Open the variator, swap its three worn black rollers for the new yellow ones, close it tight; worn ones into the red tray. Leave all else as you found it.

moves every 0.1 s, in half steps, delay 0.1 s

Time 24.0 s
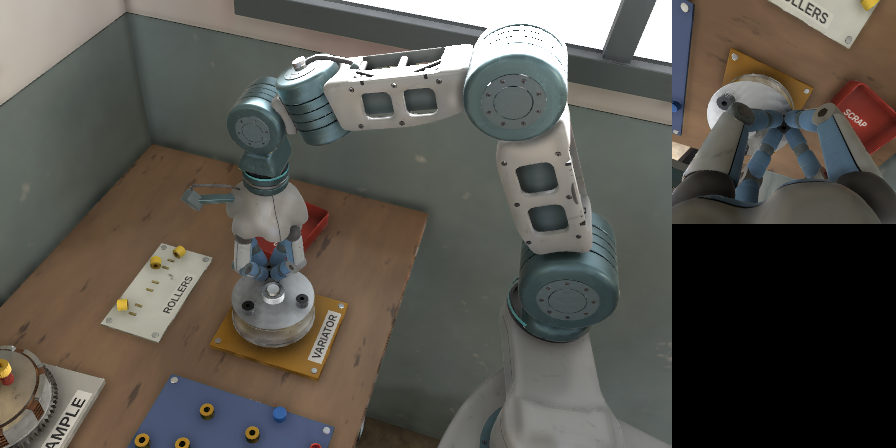C543 R481670409500600500552500585012t500485656i515500657m500516656r484500656e546579392

R500498500500384500500e504504500
R500498500500384500500
R500498500500384500500
R500498500500384498500
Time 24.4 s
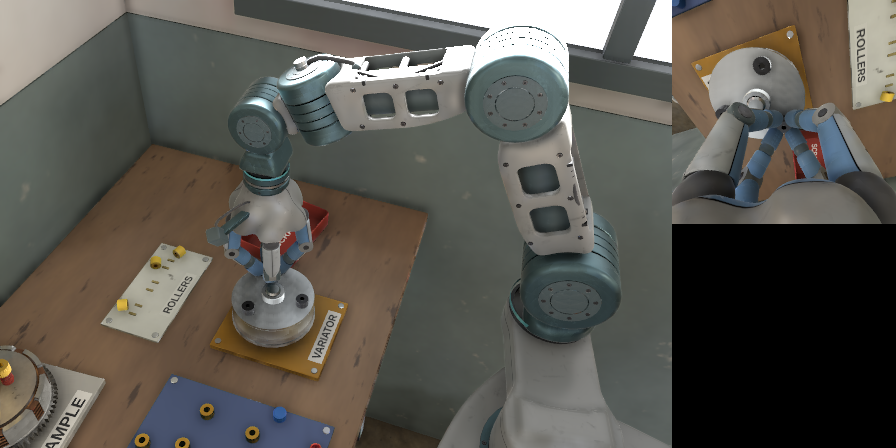C543 R481670409500600500472500596012t500485656i515500657m500516656r484500656e547579392

R500498500500386500500
R500498500500386500500
R500498500500384500500
R500498500500384500500e500506502
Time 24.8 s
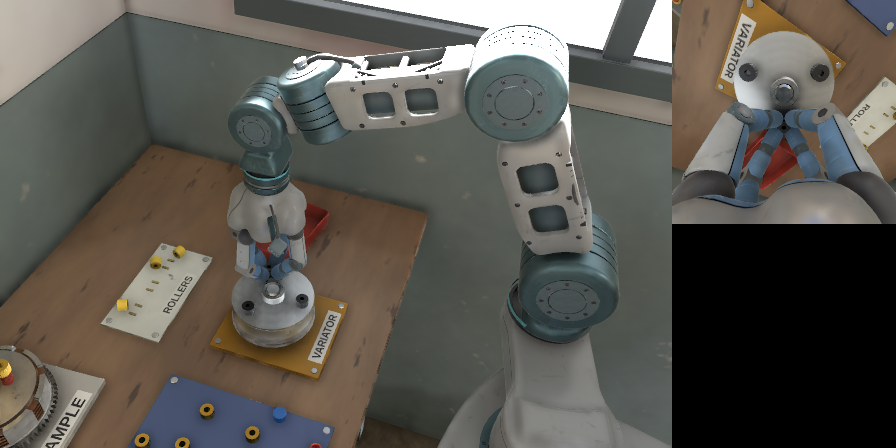C543 R481670409500600500406500535012t500485656i515500657m500516656r484500656e546579392

R500498500500384500500
R500498500502384500500
R498498500502384500500
R500498500500384500500
